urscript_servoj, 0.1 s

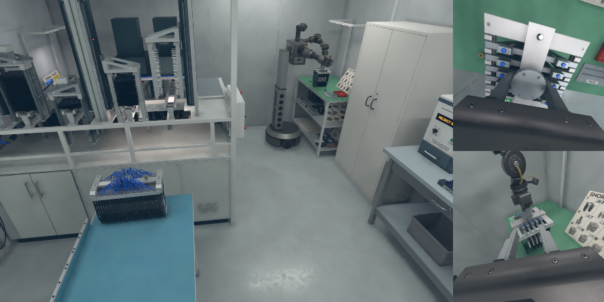R joints 72 69 -92 132 -9 4 -110, 438 -153 382, 30 91 -30, 95 -32 0, 42. L joints 103 9 -114 100 -67 9 1, 498 79 268, 0 0 -100, 1 -100 0, 62. Torso joints 943. Base. Camera -1268 -3736 1252, 8 86 -51, 99 -10 -1
servoj([1.2506, 1.2083, -1.6047, 2.3117, -0.1637, 0.0663, -1.9148]) # right
rq_move(159) # right
servoj([1.7932, 0.1583, -1.9842, 1.7415, -1.1623, 0.1570, 0.0088]) # left
rq_move(111) # left
set_torso([0.943])
set_base([0.000, 0.000, 0.0000])

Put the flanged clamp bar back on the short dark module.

servoj([1.7923, 0.1558, -1.9855, 1.7418, -1.1635, 0.1562, 0.0105]) # left
rq_move(76) # left
